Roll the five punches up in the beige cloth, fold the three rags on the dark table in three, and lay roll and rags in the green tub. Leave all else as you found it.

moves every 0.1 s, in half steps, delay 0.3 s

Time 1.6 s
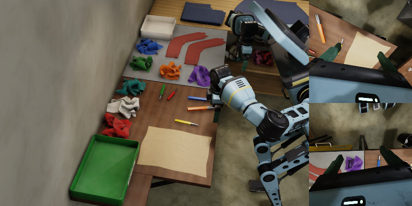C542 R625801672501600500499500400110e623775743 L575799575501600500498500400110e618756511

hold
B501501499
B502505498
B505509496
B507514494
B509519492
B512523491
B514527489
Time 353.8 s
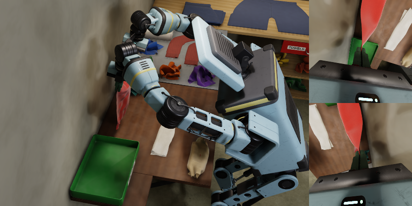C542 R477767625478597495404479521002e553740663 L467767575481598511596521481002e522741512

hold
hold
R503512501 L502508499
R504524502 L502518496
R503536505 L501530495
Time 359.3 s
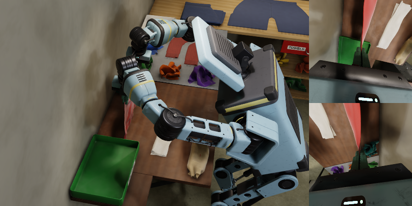C542 R487783627496599515402493519002e551743662 L475782571495599510598507480002e519748503

hold
hold
hold
hold
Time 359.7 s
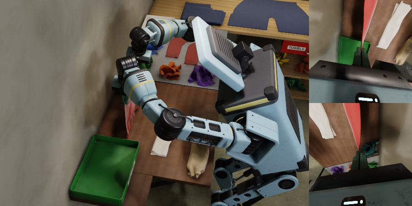C542 R487783627496599515402493519002e551743662 L475782571495599510598507480002e519748503

hold
hold
hold
hold
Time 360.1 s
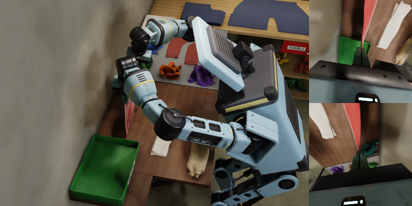C542 R487783627496599515402493519002e551743662 L475782571495599510598507480002e519748503

hold
hold
hold
hold
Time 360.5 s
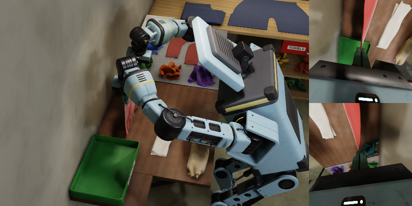C542 R487783627496599515402493519002e551743662 L475782571495599510598507480002e519748503

hold
hold
hold
hold
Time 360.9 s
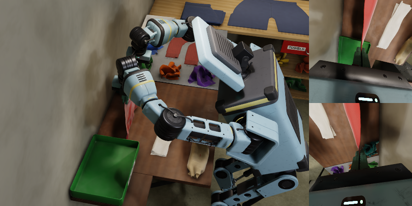C542 R487783627496599515402493519002e551743662 L475782571495599510598507480002e519748503

R501510502 L500510500
R503520505 L501520502
R506528506 L503528501
R509532504 L507532500e499508487
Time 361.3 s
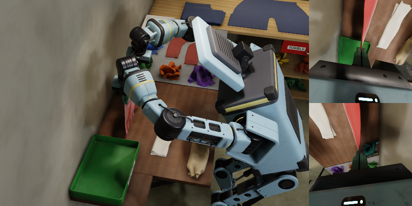C542 R487783627496599515402493519002e551743662 L475782571495599510598507480002e519748503

R516532500499502498500 L517534497501500497500
R521530497498502497500 L523530496500500496500
R531530493500500496500 L531528493500500496500
R539528491500500496500 L537528492500500496500
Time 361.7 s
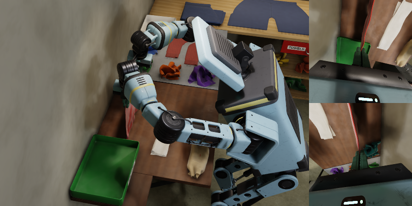C542 R488789628496599515402493520002e551745665 L476788571495599510598507480002e519750502

R543526491499500494500 L543526491500500496500
R548524491499500494500 L547526489499500494500
R550524490499500494500 L550524490
R548522491e512500521 L550520490500500496500
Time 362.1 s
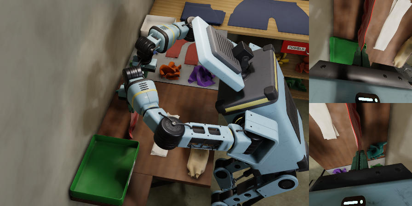C542 R496796627499599515402496520002e552747670 L483795570498600509598504480002e519753497

R546520492e511500519 L548518491
R543516491499500498500e510500517 L542516492
R536512490 L535512493499500498500
R526508494 L526510494
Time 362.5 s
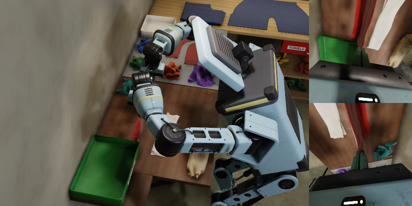C542 R506801625502599514402499520002e555749675 L494800567501600509598501479002e519756491

R517504497 L517506497
R511502498 L509502499
R504502500 L504500500
hold
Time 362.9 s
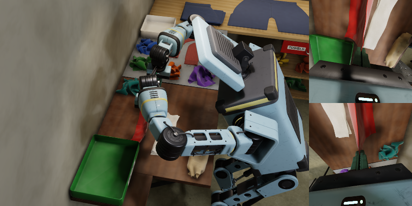C542 R513803623502599514402500520002e557749678 L501802566501600509598500479002e520757487

hold
hold
hold
hold
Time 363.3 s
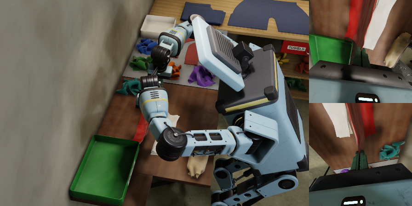C542 R514803623503599514402500520002e557749678 L502802566502600509598500479002e520757486

hold
R496506500 L496504500
R491514501 L491508501
R481524504 L483518503
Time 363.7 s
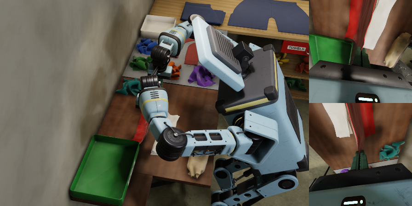C542 R514803623503599514402500520002e557749678 L502802566502600509598500479002e520757486

R474528506 L475526505
R467534508 L467534508
R463538508 L463538508e493512516
R461540509 L460540507
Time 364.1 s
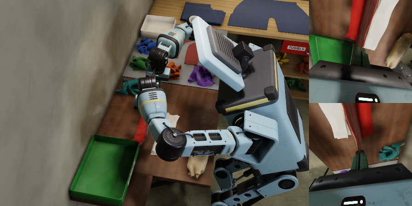C542 R511807623503599514402500520002e556750678 L499805566502600509598500479002e520758487

R461540509 L460540507
R463542508 L462542506
R461542509 L461542509
R463540508 L463542508
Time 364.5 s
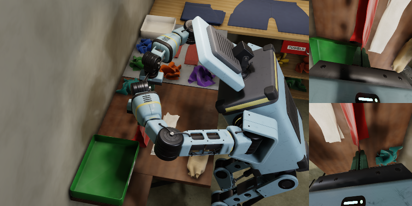C542 R503815625503599514402500520002e553755676 L491813568502600509598500479002e518761490

R463538508 L465538507
R467534508 L469534507
R474528506 L473528504
R480520505 L480522505
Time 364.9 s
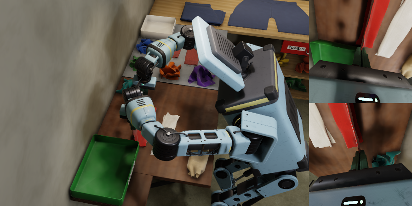C542 R495824627503599514402500520002e550761672 L483822570502600509598500479002e517766495

R487516501 L486514504
R494508501 L493508500
R498502501
hold
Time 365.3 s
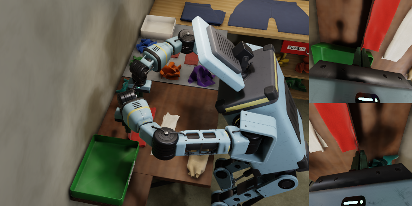C542 R489830628503599514402500520002e547765669 L477828571502600509598500479002e515770499

hold
L500500500
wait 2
R504500500501500502500 L507504500499500503500
R510502497502500508500 L514510501500498507500
R519510496503500512500 L520516498501498513500
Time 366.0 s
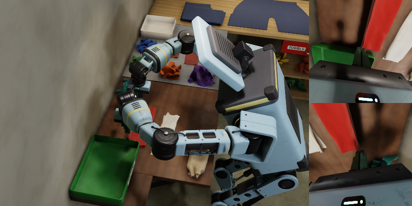C542 R489830628503599514402500520002e547766668 L477828571501600509598500479002e515770499

R526516494502500515500 L525518495503500517500
R533522492504500519500e517490529 L531522493505500516500
R534526491504498519500 L535524493505498516500
R535528493503498517500 L537528492504498519500
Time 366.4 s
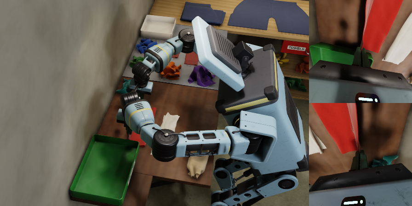C542 R492832627496599515402493520002e549765673 L480831571494599509598508480002e516771494

R537532492503498517500 L537530492504500519500
R535530493503500517500 L534528494505500516500
R533526492504500514500 L531526493504500514500
R523520496503500510500 L525520495502500511500e503502489
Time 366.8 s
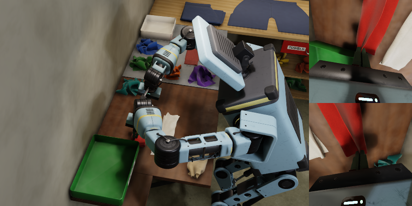C542 R500837626482597518404479518002e552765678 L488836569481597512596521481002e518772487

R514514496501498506500 L517514497501500506500
R508508498 L507506500
hold
R500500500
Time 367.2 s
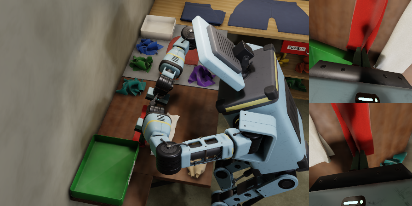C542 R506842625474594520406470517002e553767679 L494841568472595514594530481002e519774484

hold
hold
hold
hold
hold
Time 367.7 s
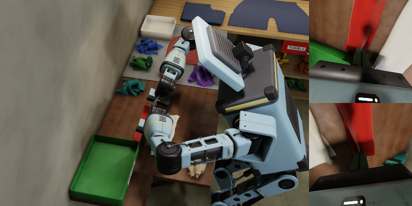C542 R506843624473594519406470517002e553767680 L494842568472595514594530482002e519774484

hold
hold
R500500500500500500522 L500500500500500500522
hold
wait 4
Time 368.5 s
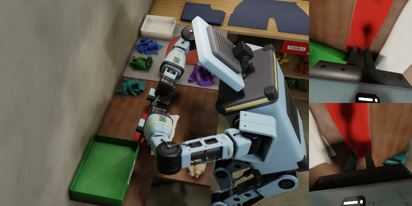C542 R506843624473594519406470517024e553767680 L494842568472595514594530482024e519774484

R503494498 L503494498
R506486499 L506486499
R511472498 L511472498
R515460498e506470503 L514460496e502492496
R515450498 L514450496e504472495
R512450497 L512450497
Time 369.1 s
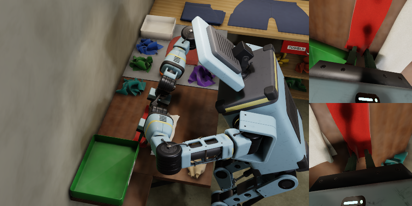C542 R507842624473594519406470517024e553766680 L495840567472595514593530482024e519773484

R508468498 L507466500
R504492500
hold
hold
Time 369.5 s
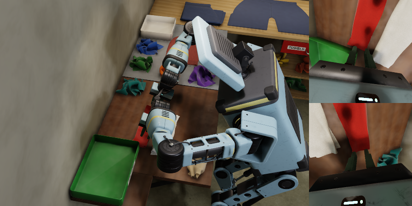C542 R510831624472594519406469517024e555758681 L498830567472595514593530481024e520767482

R496474509497500495500 L499480498503500501500
R492450521494500490500 L499462498508500498503
R485448530492500491500 L499460498516504491500
R481464534492500491500 L499470498524508486500
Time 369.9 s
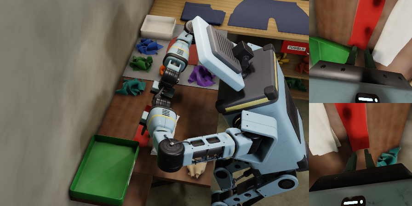C542 R510830624473594519406470517024e555758681 L498830567472595514594530481024e520767482

R477472539494502490500 L495474496529508486500
R474478543495500491500 L495472496530508485500
R473484546493500492500 L496470498530508485500
R472490547493500492500 L497472499530508485503
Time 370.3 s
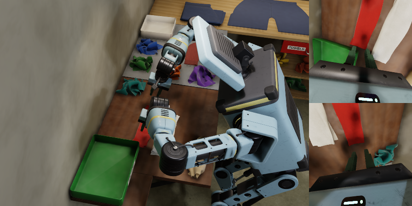C542 R507821629479597514404477518024e560755686 L498822567478594526595527482027e523767476

R472496547495500491500 L496472500531508486500
R472500547495500491503 L495474499531508486500
R472504544495500491500 L492474498529508486500
R473508541495500491500 L492472498529510486500
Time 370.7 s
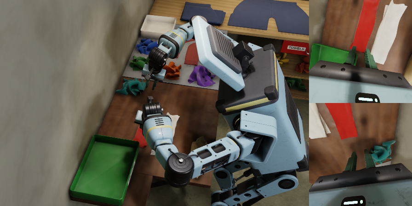C542 R502817639486598510403484520024e562756689 L497816566490588547596520482027e528771467

R474516538493500492500 L493472500530510485500
R476520535493500492500 L493474500530508485500
R480526533495500491500 L491474501530508485503
R483528526496500493500 L490474499530508485500
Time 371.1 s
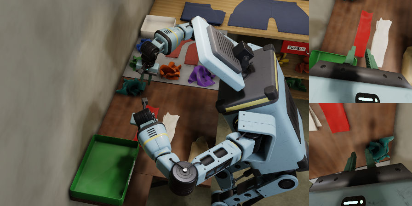C542 R495818649493600505402493520027e562760690 L495809566504574568597514479030e532777461

R485534522497500495500 L490474499530508485500
R486536520498500497500 L490474499531508486500e499522503
R490540515 L491474501530508487500
R493544511e500516500 L488472500530508485500
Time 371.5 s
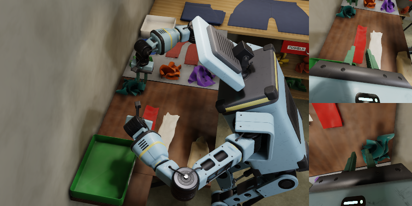C542 R491823655499600501402499520027e561763689 L494803566515558580597508477033e533781460

R493544508e499512498 L488472500530508485503
R496548505 L488476500529508486500
R498544504 L488478500527508487500
R499536503 L489482502523506489500
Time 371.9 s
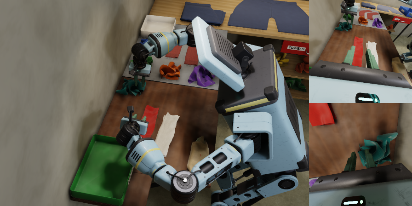C542 R489833659500600500402500520027e559768688 L491797565526533591596503472033e532788462

R500528500 L491486501517504493500
R500520500 L496490500510504494500
R500512500 L497494499507502496500
hold
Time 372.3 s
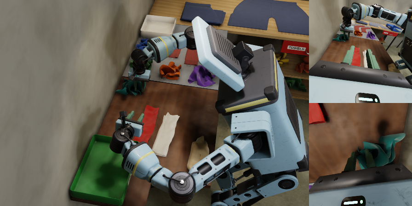C542 R488842660500600500402500520027e558772688 L488792565532513594595500467036e531793466

hold
hold
R500498500500500500490
R500498500500500500490
